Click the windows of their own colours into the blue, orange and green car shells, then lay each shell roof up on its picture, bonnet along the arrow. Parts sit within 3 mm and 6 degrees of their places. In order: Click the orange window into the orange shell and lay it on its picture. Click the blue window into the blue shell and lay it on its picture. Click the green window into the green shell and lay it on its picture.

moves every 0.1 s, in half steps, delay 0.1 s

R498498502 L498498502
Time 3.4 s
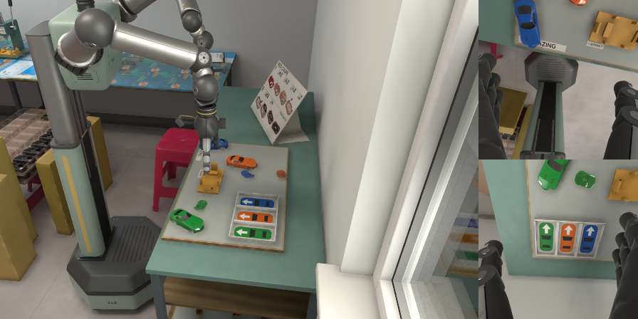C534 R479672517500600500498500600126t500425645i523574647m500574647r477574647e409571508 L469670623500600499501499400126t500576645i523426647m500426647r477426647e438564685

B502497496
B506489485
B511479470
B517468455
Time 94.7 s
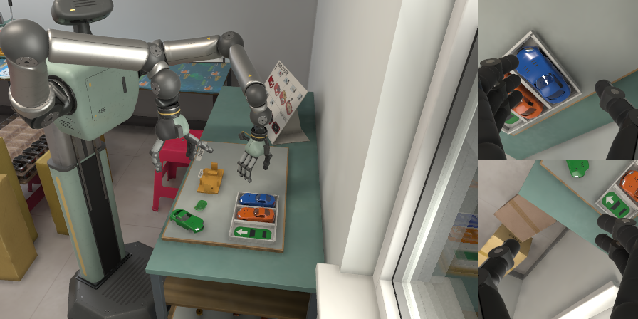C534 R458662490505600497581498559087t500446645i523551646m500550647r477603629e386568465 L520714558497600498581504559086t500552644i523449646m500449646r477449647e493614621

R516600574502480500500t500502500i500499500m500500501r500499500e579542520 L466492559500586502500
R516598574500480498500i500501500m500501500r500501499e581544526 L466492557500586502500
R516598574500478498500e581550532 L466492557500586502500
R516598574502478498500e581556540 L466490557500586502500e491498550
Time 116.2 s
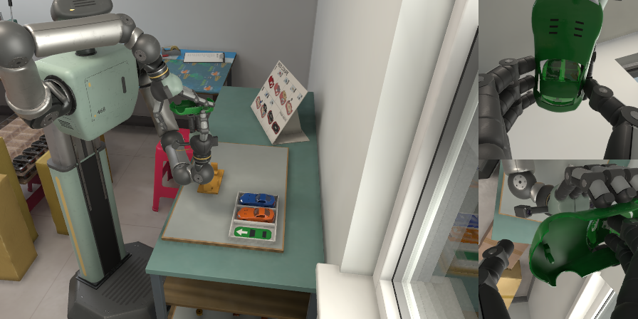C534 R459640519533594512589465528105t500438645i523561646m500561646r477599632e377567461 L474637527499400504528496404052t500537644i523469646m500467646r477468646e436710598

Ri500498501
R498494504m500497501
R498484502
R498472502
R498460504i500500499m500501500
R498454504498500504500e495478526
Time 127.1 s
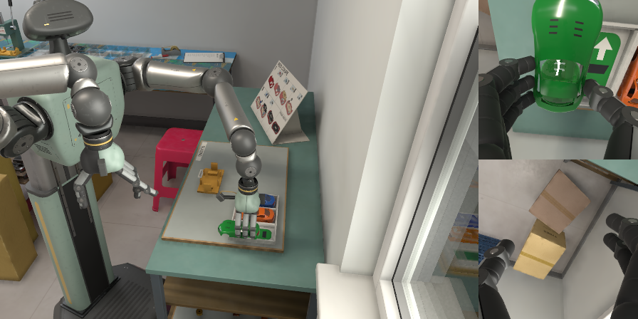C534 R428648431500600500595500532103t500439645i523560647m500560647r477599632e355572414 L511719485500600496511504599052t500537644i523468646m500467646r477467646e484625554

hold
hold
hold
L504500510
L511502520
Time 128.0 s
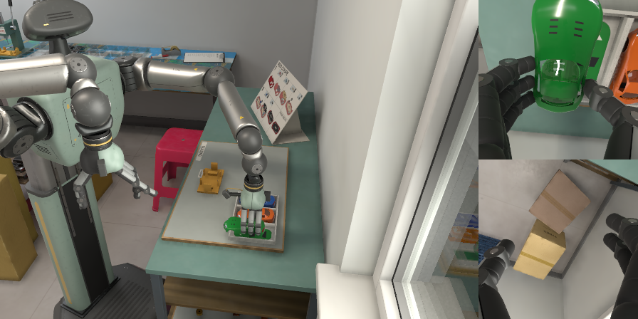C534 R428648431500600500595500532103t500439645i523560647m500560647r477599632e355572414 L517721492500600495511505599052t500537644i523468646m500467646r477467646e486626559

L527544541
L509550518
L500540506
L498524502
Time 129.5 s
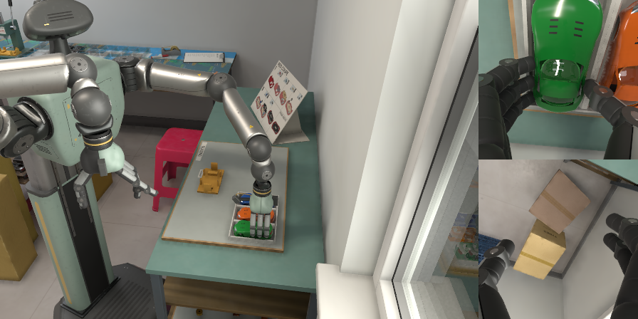C534 R428648432500600500595500532103t500439645i523560647m500560647r477599632e355572414 L524733501501600496510504599052t500537644i523468646m500467646r477467646e488633563

Lt500482496i500510498m500510498r500510498
Lt500501500i500501500m500501500r500501500
Li500499500m500499500r500499500
hold
Lt500499500i500499500m500499500r500499500
Lt500500499i500499500m500499500r500499500
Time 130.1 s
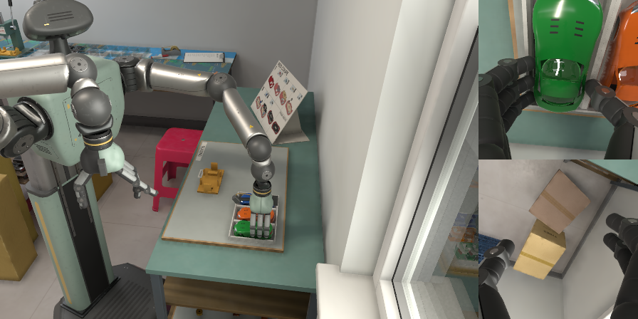C534 R428648432500600500595500532103t500439645i523560647m500560647r477599632e355572414 L524733501501600496510504599057t500540644i523467647m500465646r477466647e488633563

Lt500503500i500496500m500496500r500496500
Lr500496500
Li500496500m500496500r500496500
Lt500500501i500497500m500498500
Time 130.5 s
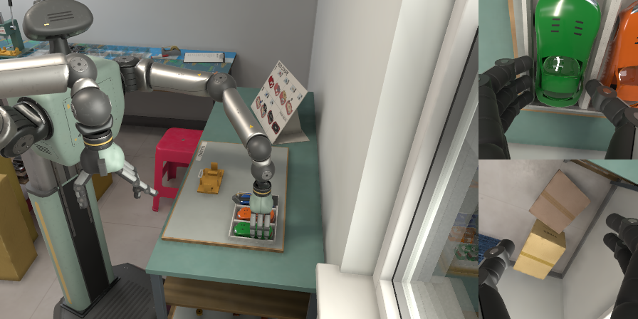C534 R428648432500600500595500532103t500439645i523560647m500560647r477599632e355572414 L524733501501600496510504599062t500542644i523463647m500462646r477462647e488633563

hold
Li500498500
L498496502
L498490502e500492492
L498480502e498486496
L498472502e500484498
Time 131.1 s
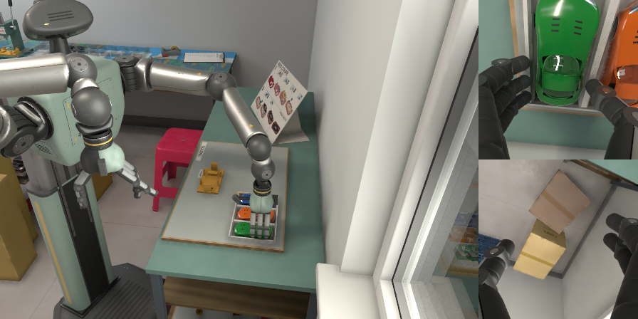C534 R428647432500600500595500532103t500439645i523560647m500560647r477599632e355572414 L524732501501600496510504599063t500541645i523461646m500461646r477461647e488632563

L500456502
L500432502
L498418502
L498418504e496452500
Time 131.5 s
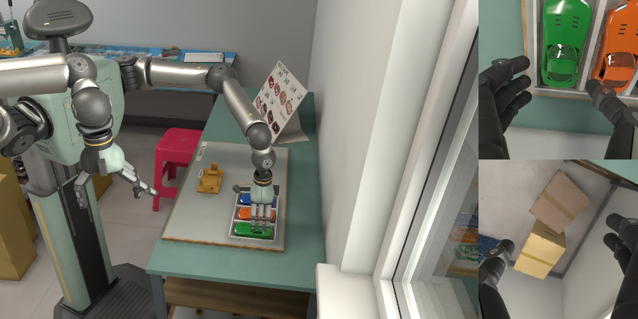C534 R428648431500600500595500532103t500439645i523560647m500560647r477599632e355572414 L524721501501600495510504599063t500541645i523461646m500461646r477461647e488626565

L498434502e494456496
L498460502e494468492
L498482502e496486492
Le498498494
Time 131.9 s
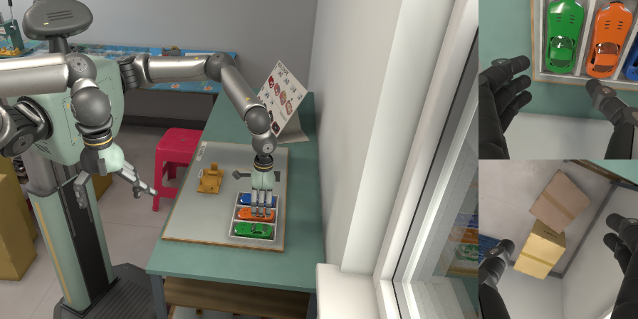C534 R428647432500600500595500532103t500439645i523560647m500560647r477599632e355572414 L524709501501600495510504599063t500541645i523461646m500461646r477461647e487617566

hold
hold
hold
hold
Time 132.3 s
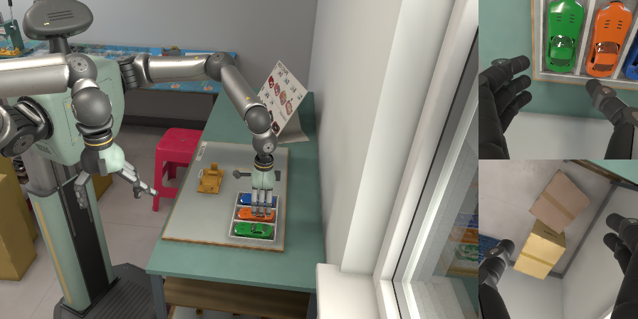C534 R428648432500600500595500532103t500439645i523560647m500560647r477599632e355572414 L524708501501600495510504599063t500541645i523461646m500461646r477461647e487616566

hold
hold
hold
hold
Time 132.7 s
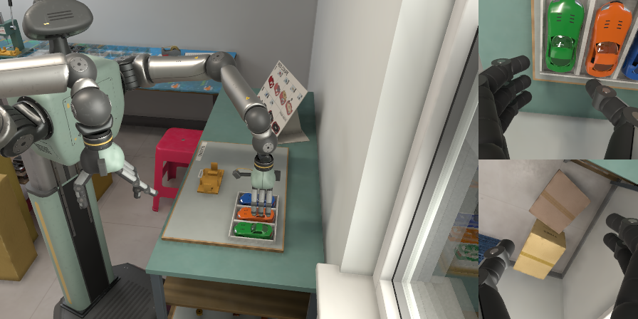C534 R428648432500600500595500532103t500439645i523560647m500560647r477599632e355572414 L524708501501600495510504599063t500541645i523461646m500461646r477461647e487616566

hold
hold
hold
hold
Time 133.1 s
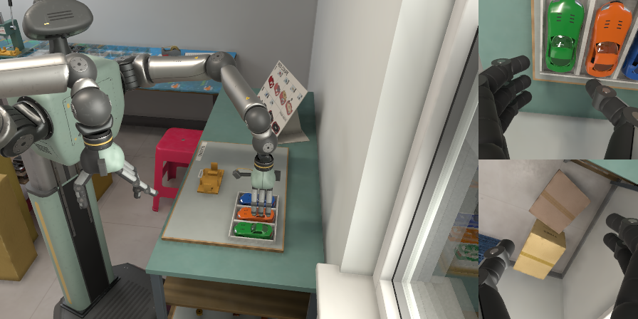C534 R428648432500600500595500532103t500439645i523560647m500560647r477599632e355572414 L524708501501600495510504599063t500541645i523461646m500461646r477461647e487616566

done
